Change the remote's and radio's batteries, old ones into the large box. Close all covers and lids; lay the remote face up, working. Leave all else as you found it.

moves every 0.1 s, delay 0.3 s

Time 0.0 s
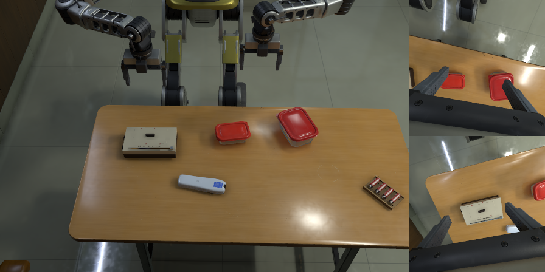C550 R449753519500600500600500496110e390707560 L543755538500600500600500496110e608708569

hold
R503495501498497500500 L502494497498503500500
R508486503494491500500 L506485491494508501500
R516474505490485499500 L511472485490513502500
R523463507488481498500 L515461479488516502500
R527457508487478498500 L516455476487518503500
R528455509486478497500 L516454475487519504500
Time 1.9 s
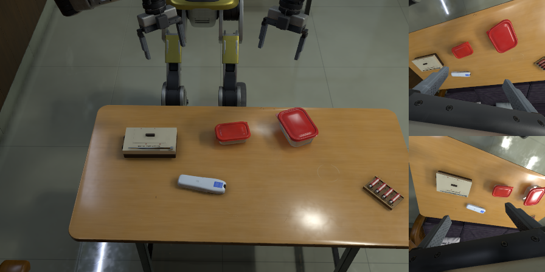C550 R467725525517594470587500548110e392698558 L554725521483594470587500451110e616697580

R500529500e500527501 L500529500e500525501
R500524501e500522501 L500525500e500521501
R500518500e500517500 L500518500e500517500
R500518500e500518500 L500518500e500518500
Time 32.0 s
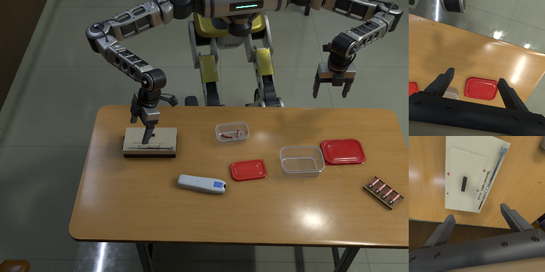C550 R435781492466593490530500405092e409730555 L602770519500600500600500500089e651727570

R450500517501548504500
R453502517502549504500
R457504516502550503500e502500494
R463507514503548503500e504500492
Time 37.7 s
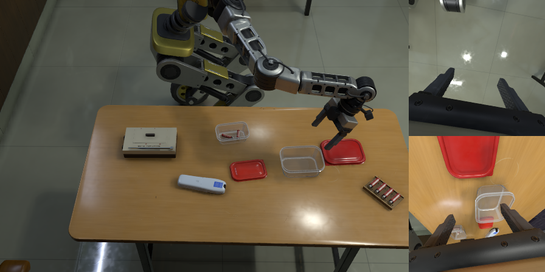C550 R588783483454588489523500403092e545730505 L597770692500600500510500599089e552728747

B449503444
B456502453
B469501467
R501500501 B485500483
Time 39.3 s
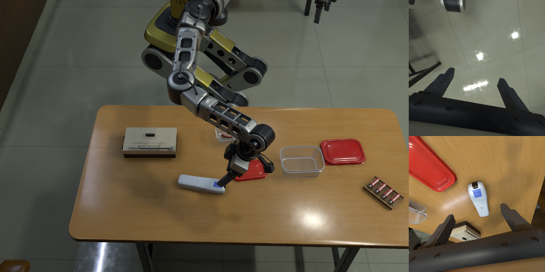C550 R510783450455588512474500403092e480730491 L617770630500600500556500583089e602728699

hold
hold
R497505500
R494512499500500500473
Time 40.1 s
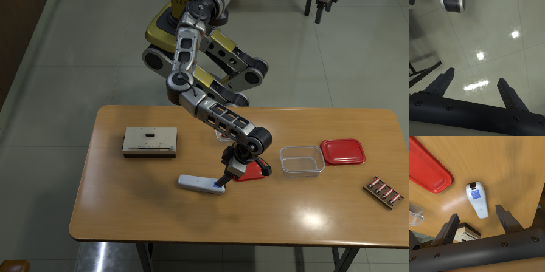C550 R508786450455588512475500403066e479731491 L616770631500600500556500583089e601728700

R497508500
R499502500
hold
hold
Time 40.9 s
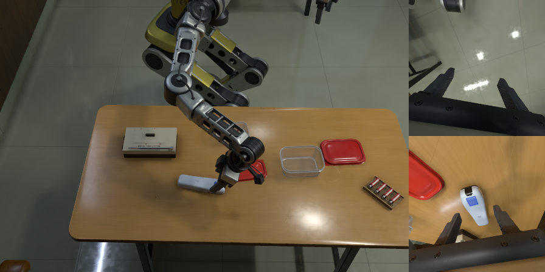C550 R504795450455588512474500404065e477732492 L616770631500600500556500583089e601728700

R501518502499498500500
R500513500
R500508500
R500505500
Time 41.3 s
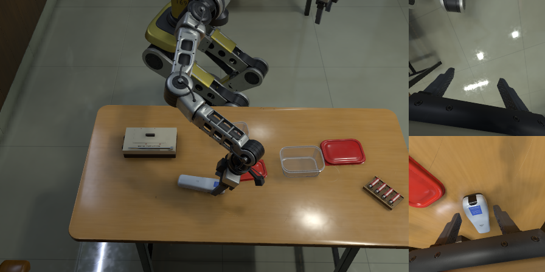C550 R504802451454588510478499402065e477734492 L616770631500600500556500583089e601728700

hold
hold
R500500500500500500460
R500500500500500500460
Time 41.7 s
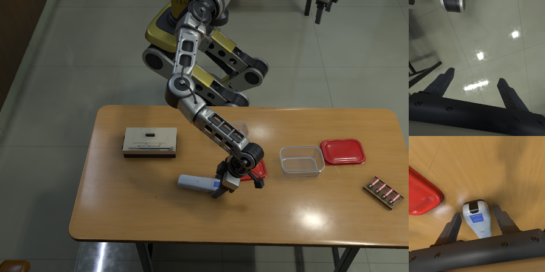C550 R504805451454588509479499402065e478736492 L616770631500600500556500583089e601728700

R500500500500500500460
R500500500500500500490
R500500500500500500490
R500500500500500500490
hold
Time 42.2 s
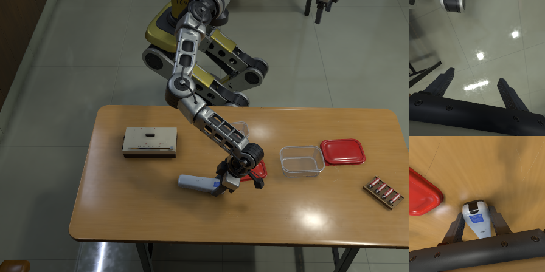C550 R504805451454588509479499402048e478736492 L616770631500600500556500583089e601728700

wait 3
R501495500
R503491502501498500500
R510487508500490500500
R519486515500481500500
R526486520500468501500
R530488524500458501500
R532489527500453500500
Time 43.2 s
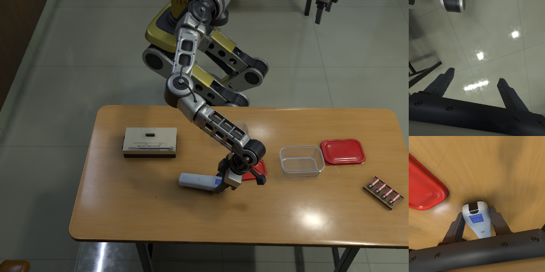C550 R506802453454589507485500401048e477734492 L616770631500600500556500583089e601728700

R533489530501452500500
R534488534501451500500
R535487536501452500500
R536488539500453500500e502496499
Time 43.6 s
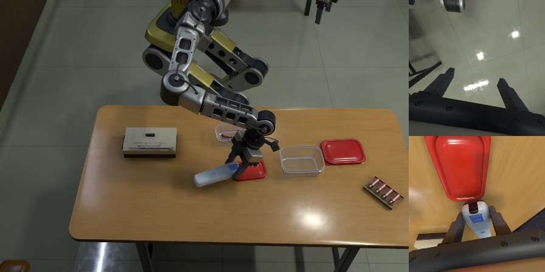C550 R521796464460588475551499414048e473732492 L616770631500600500556500583089e602728700

R536488541500454500500
R534488542500455500500
R533489544500455501500
R533489545500456500500
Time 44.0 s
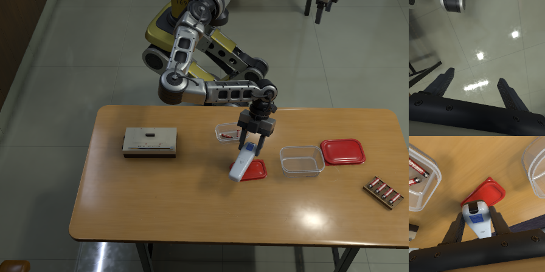C550 R534791479483588456593499462048e473731492 L616770631500600500556500583089e602727700

R533489546501456500500
R531490548501456500500
R530491549500455500500
R529492550500455500500e516502498
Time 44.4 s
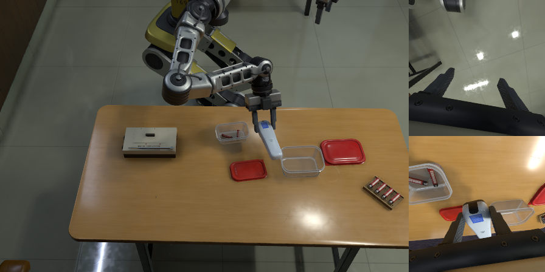C550 R549786498514588455596500530048e476732492 L616770631500600500556500583089e601727700

R527492552500454500500e518501498
R525493553500453500500
R523495553500453500500
R521496552501452499500
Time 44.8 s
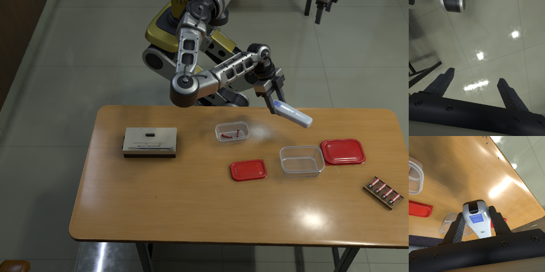C550 R562782519539589474555500583048e482733491 L616770631500600500556500583089e601728700

R519497552501451499500
R515500550500451500500
R512502548500451500500e538503507
R508504544500451499500e538504510
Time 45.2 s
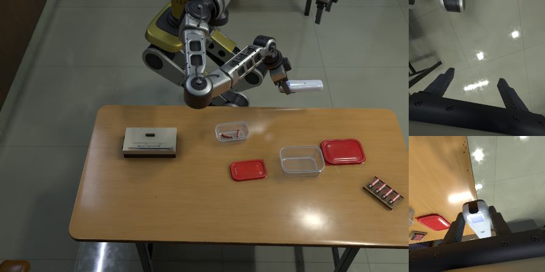C550 R572780543546589507486499599048e493735491 L616770631500600500556500583089e601728700

R506506540500453499500
R502507531500461499500
R501504520501473499500
R500502510500486500500
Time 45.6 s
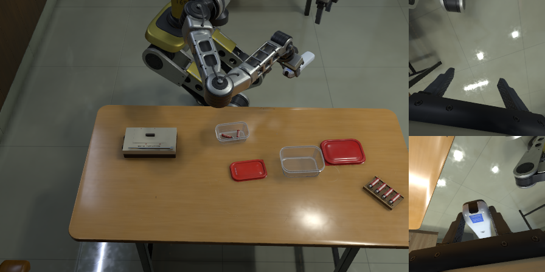C550 R578781566526589539417499556048e513739496 L616770631500600500556500583089e602728700

hold
hold
R500500499501500499500
hold
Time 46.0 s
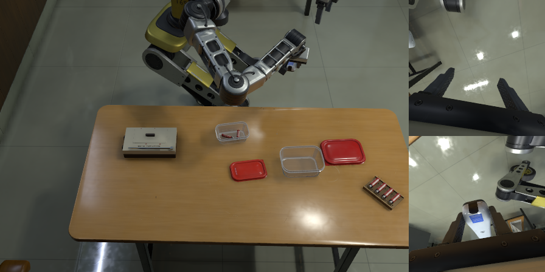C550 R578783574511588546403499525048e520740499 L616770631500600500556500583089e602728700

hold
hold
B499500496
B499500489
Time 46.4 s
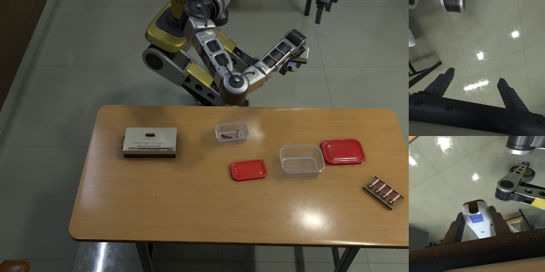C550 R578783574512588546403500525048e519741499 L616770631500600500556500583089e602728700

B500500480
L500500499 B501500472
B500500464
B500500456
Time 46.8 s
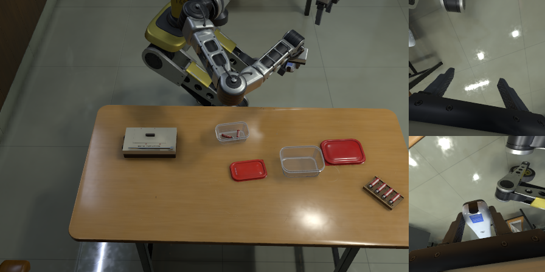C550 R576783571513588545404500528048e515741499 L616770627500600500559500581089e604728697

B500500449
R499500499 B500500443
B500500438
L500500499 B500500433
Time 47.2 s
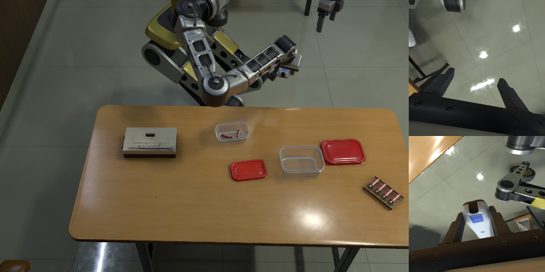C550 R571783563518588544408500538048e504741498 L617770614500600500567500574089e610728687

B500500428
B500500424
B500500422
B500500420
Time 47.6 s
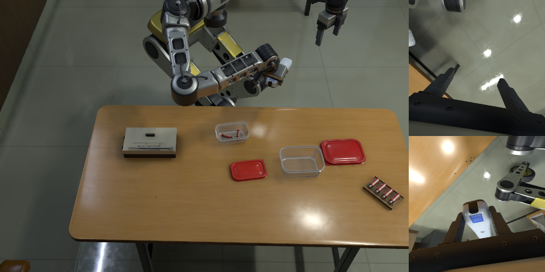C550 R558783551526588539417500555048e481741499 L613770592500600500580500560089e621728665

B500500418
B500500418
B500500419
B500500420
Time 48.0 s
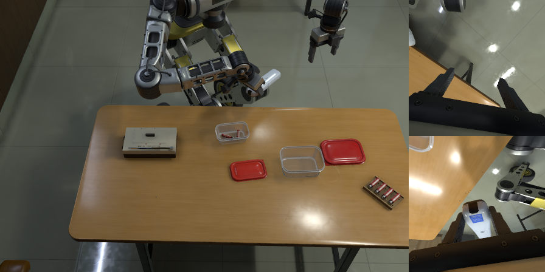C550 R540783539535588532433500574048e453741507 L603770565500600500592500539089e628728635

B500500422
B500500426
B500500430
B500500434
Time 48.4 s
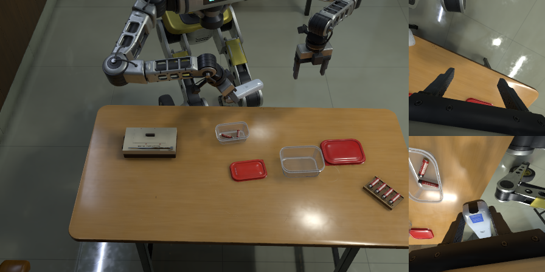C550 R518783532542588522453500588048e427741523 L586770542500600500599500515089e628728603

B500500439
B500500445
B500500452
B500500459
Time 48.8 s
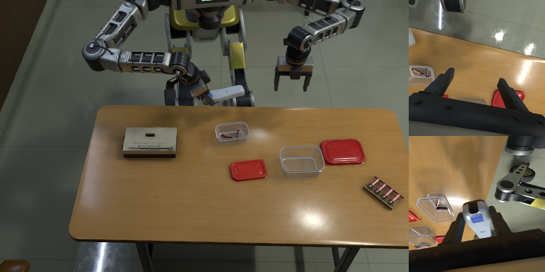C550 R498783530546588512474500597048e404741545 L566770524500600500600500492089e619728571

R501500500 L501500501 B500500467
B500500474
B500500482
B500500491
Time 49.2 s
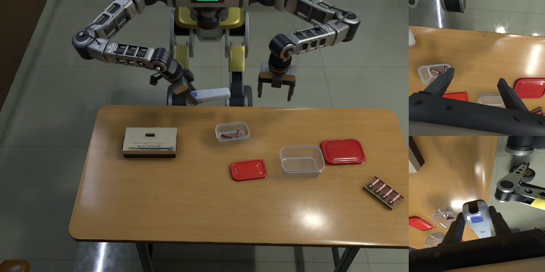C550 R487783531547588507486500599048e396741556 L554770517500600500598500480089e613728559

L501500500 B504500494
B515500485
R500500499 B526499474
L499501499 B528499472
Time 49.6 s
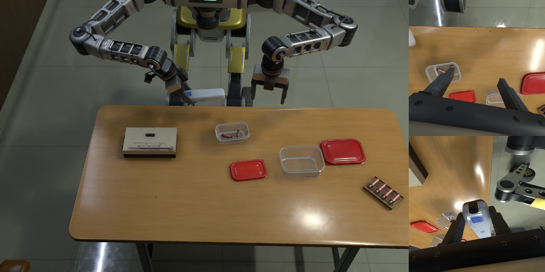C550 R483783532547588504491500600048e393741562 L549770515500600500597500475089e610728552

B518500482
hold
L501499501
hold
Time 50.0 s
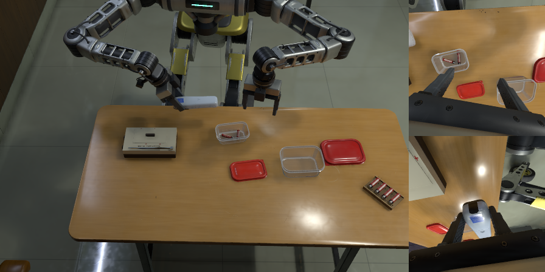C550 R475783523547588501498500600048e388741559 L540770501500600500595500468089e603728534

hold
hold
R499502500 L499501501500501500500
R496511501500501500500 L491505504500509500500
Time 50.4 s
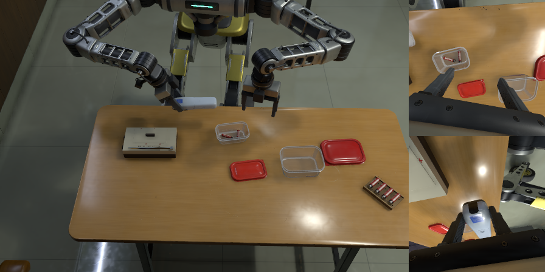C550 R476783523547588501498500600048e388741560 L541770502500600500595500468089e604728535

R491523501500502500500 L481510509500518500468
R487536501500502500500 L469515514500525500500
R486544502500502500500 L460519518500530500500
R489537502 L455522520500531500500
R494525501499501500500 L455523521500530500500
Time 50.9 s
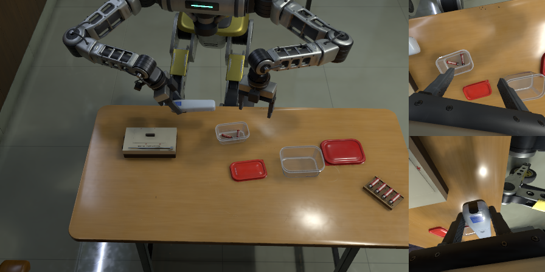C550 R474788523547588501499500600048e387743562 L537772504500600500590500456077e601729533

R498514500 L455522521500529501500
R500507500 L455522521500529501500e461510484
R500502500 L455522521500531500500
R500501500 L457521519500532500500
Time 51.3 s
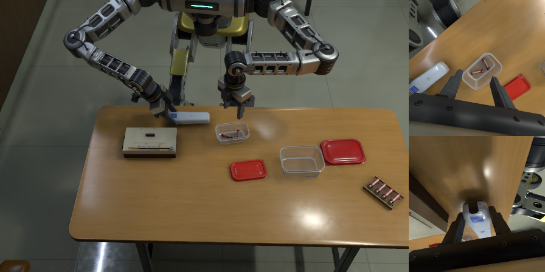C550 R469803524547588499501500600048e385749567 L518782512501600500561499421057e588735524

L466517516501528501500
L476512511500521501500
L487506506500511500500
L496502502500504500500
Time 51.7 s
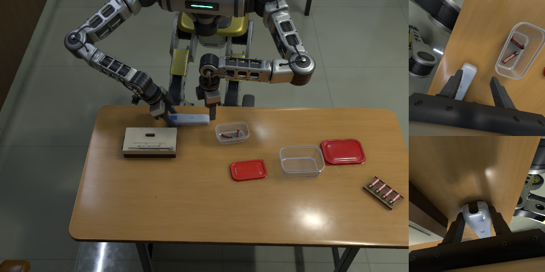C550 R469805524547588499501500600048e386749567 L498791521501600500519500402057e570739518

hold
hold
L500507500500499500500
L500514499
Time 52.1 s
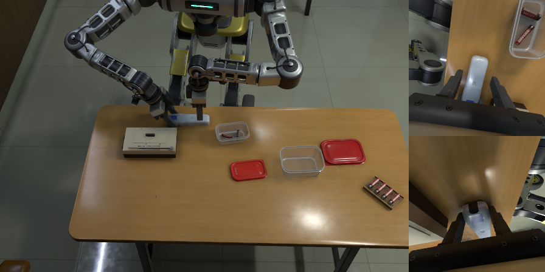C550 R469805524547588499501500600048e386749567 L492795524500600500498500400057e563741517

L500518499500499501500
L500519499
L500514500500499500500
L500508500
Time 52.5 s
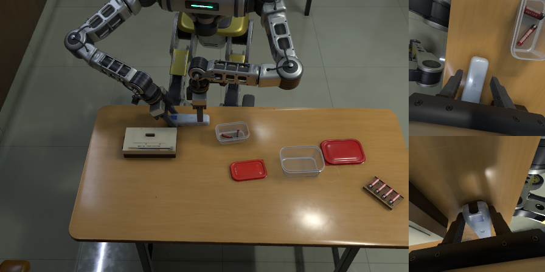C550 R469805524547588499501500600048e386749567 L492799524500600500499500400057e564744518

hold
L500501500
L500500500500500500481
hold
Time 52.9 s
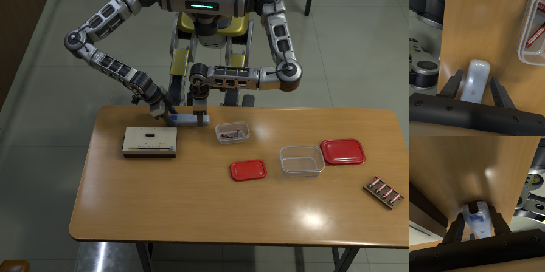C550 R469805524547588499501500600048e386749567 L492804523500600500500500400057e564746519

hold
hold
hold
L500500500500500500495
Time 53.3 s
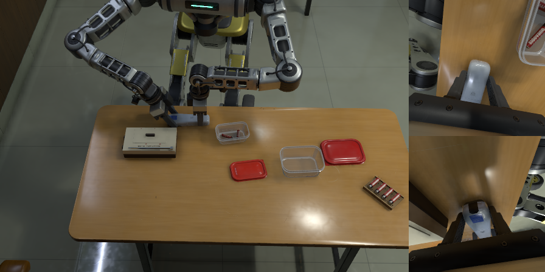C550 R469805524547588499501500600048e386749567 L492804523500600500500500400041e564746519

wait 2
L501500500
L502500500
L505500500
L507500500
L508500500
L509500499
L510501499
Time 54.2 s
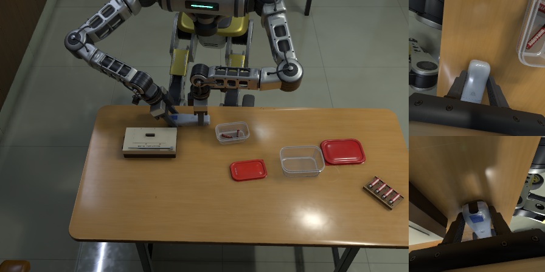C550 R470805524548588499501500600048e386750567 L493804524499600500500500400041e565746519

L506500500
L505500500
hold
L500501499
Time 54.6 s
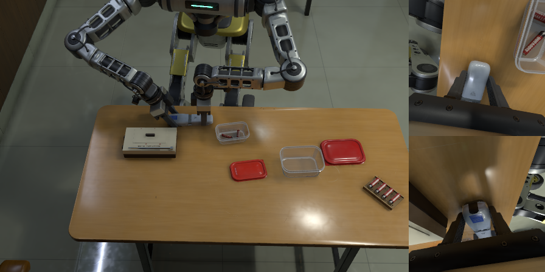C550 R470805524548588499501500600048e386750567 L495804523499600500500500400041e568746519

L497501499
L496501500
L497501500
hold
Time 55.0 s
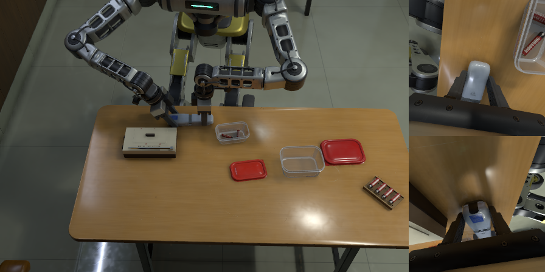C550 R470805524548588499501500600048e386750567 L495804523499600500500500400041e568746519

L499500500
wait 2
L499498500
L499495499
L499488496
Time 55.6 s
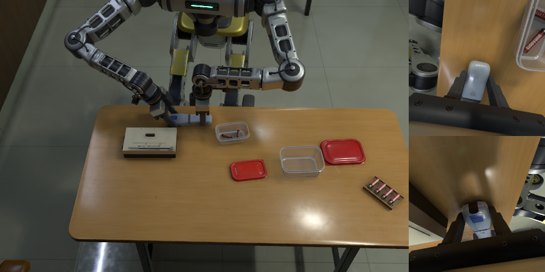C550 R469805524547588499501500600048e386749567 L494804523500600500500500400041e566746519

L498483491
L494485476
L490493464
L489506461e487495497
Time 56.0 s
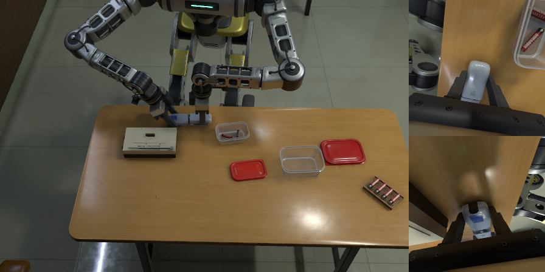C550 R469805524547588499502500600048e386749567 L494801523500600500500500400041e566745519

L490517465
L494519477
L497516490
L500511496
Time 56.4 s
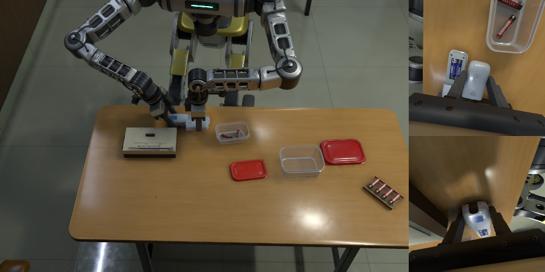C550 R469805524547588499502500600048e386749567 L490799510500600500500500400041e562741517

L500507499500500500512
L500504500
hold
hold
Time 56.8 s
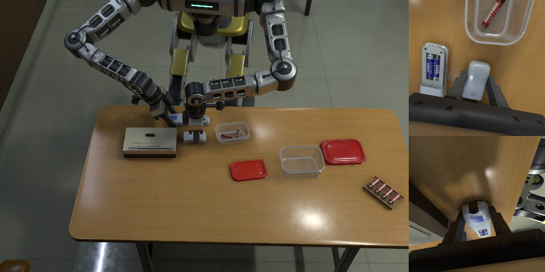C550 R469805524547588499502500600048e386749567 L489805503500600500500500400041e559744517

hold
hold
L500493501500501500500
L500485503500505500504
L501478507500516500500
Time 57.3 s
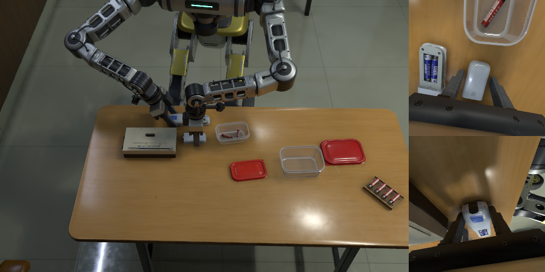C550 R469805524547588499502500600048e386749567 L489806503500600500500500400053e559744517

L502476512500529500500
L503481518500539500500
L503489522501546500500
L503497524501549500500e505493499
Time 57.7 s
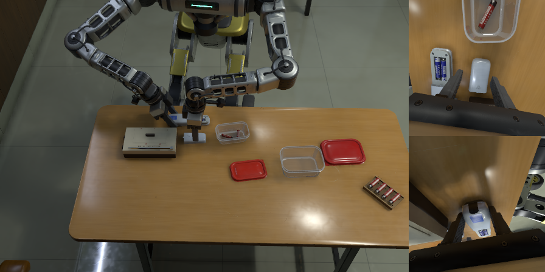C550 R469805524547588499502500600048e386749567 L489798506500600500476500403057e560740516

L503501524500549500500e503494499
L503503522500548500500e502495499
L503503520501547500500
L502502515500538500500
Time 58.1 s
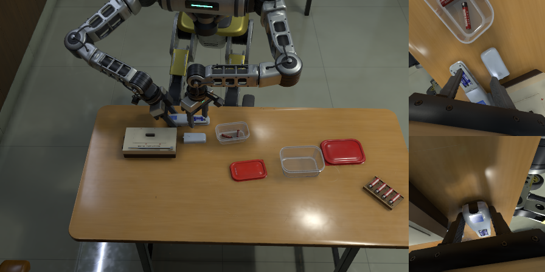C550 R469805524547588499502500600048e386749567 L490795515500600500424500436057e562737516

L501501510500527500500
L500500505500514500500
L500500501
hold
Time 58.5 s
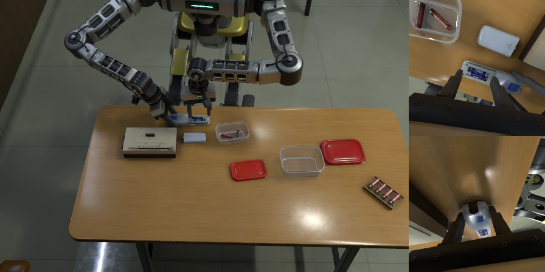C550 R469805524547588499502500600048e386749567 L491796523500600500400500492057e563736516

hold
L500507500501500500500
L500514500500501500500
L500513500
L500508500500500500500
